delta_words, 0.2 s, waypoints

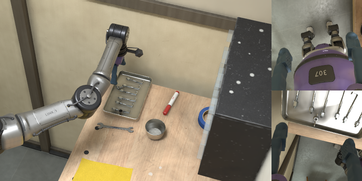R -14 1353 1267, 0 100 0, -27 0 -96, 100. L -513 1201 1161, 0 100 0, 96 0 -28, 100. Camera 2342, 3 76 65, 100 -4 0

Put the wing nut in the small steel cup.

R down 3 tipright 1 close 40 L right 0
